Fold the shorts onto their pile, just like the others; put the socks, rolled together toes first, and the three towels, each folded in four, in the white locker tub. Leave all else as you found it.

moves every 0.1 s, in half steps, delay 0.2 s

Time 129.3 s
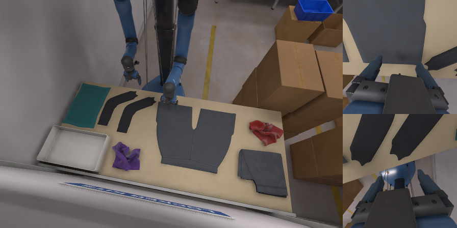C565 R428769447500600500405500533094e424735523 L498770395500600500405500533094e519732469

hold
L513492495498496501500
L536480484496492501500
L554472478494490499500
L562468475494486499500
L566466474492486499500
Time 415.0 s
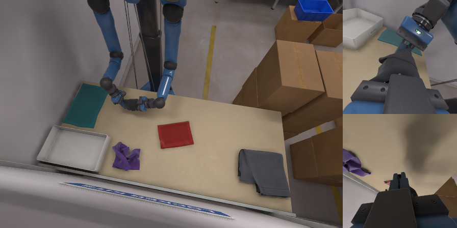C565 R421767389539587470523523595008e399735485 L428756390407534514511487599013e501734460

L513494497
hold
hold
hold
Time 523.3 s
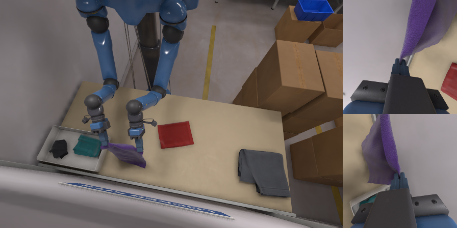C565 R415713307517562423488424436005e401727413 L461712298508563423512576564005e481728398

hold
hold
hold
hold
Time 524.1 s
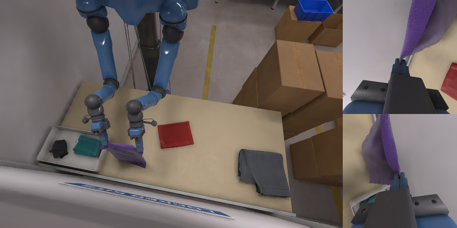C565 R415713307517562423488424436005e401728413 L461712298508563423512576564005e481728398

hold
hold
hold
hold
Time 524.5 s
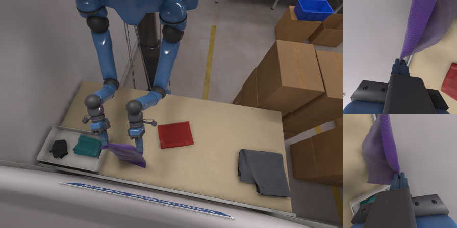C565 R415713307517562423488424436005e401728413 L461712298508563423512576564005e481728398

hold
hold
hold
hold
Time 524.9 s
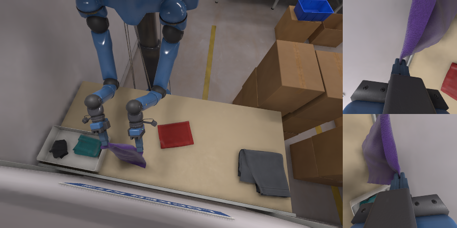C565 R415713307517562423488424436005e401728413 L461712298508563423512576564005e481728398

hold
hold
hold
hold
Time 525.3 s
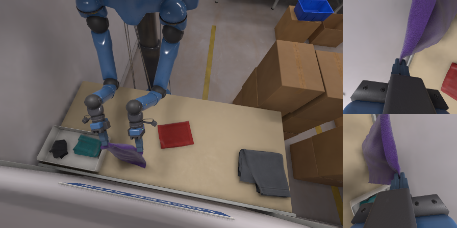C565 R415713307517562423488424436005e401728413 L461712298508563423512576564005e481728398

hold
hold
hold
hold
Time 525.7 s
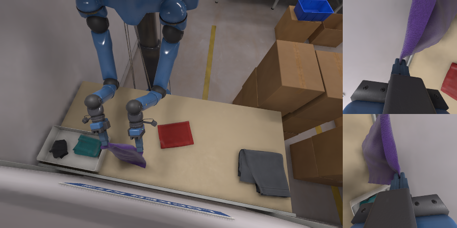C565 R415713307517562423488424436005e401728413 L461712298508563423512576564005e481728398

hold
hold
R498486501498500507500 L503486508499502506500
R498472501499502511500 L504472515499504511500
R500466503498504514500 L506466521497504515500
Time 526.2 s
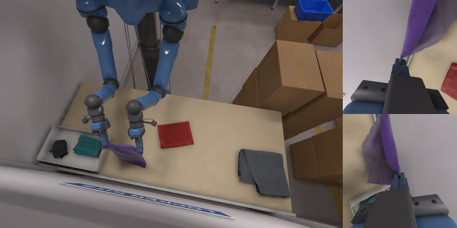C565 R415713307516562423488424436005e401728413 L461712298507564423512576564005e481728398

R500466503497504515500 L507468525497504515500
R500472503498502514500 L507474528498502514500
R501478502500500513500 L508478529499498511500
R502484503499492508500 L509484534498492507500
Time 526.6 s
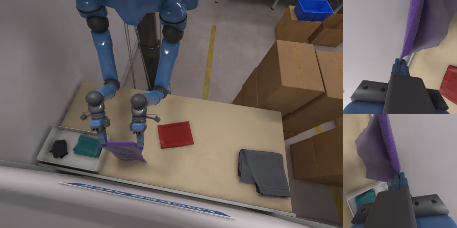C565 R415705307508562422495422438005e404725410 L462705303498562422506578562005e483728398

R505488506497484502500 L510488538500484503500
R506490511497480500500 L509488541500480500500
R508490514500480500500 L510488543500480500500
R512490516500482500500 L513490546498480501500
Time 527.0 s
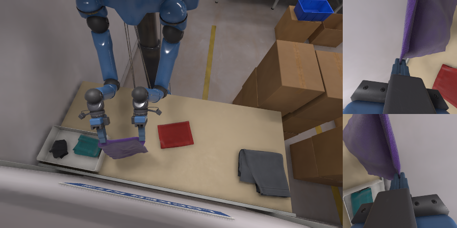C565 R416702308511561422503421439005e404724409 L464702311501562421497579562005e483730400

R515492516497482500500 L516494546497482500500
R517496515498482501500 L515496545499482498500
R517496515500484500500 L515496545500484500500
R515496516500486500500 L513496543500486500500
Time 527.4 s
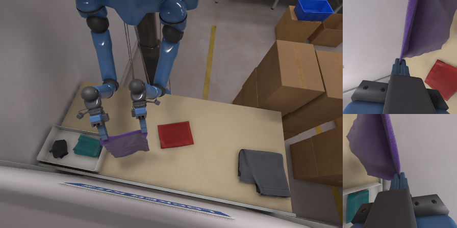C565 R418701311523561424512421440005e402724409 L467700321513560421489580559005e481732404

R514498515500488500500 L511498537500486500500
R509498508500492500500 L507498522
hold
hold
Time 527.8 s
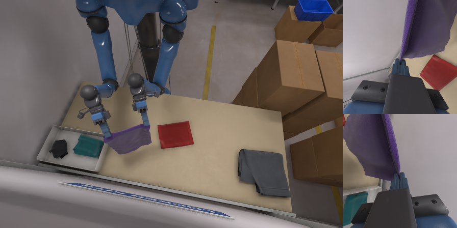C565 R422700314530561427518421442005e401725410 L469700330521560423483580558005e479733408

hold
hold
hold
B497498500
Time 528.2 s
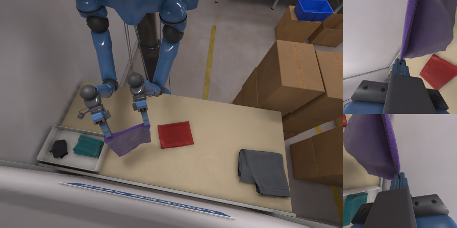C565 R422700314531561427518421442005e401725410 L470700330521561423483580558005e479733409

B490491500
B481482500
B473475500
R490492513497500500500 B467471500
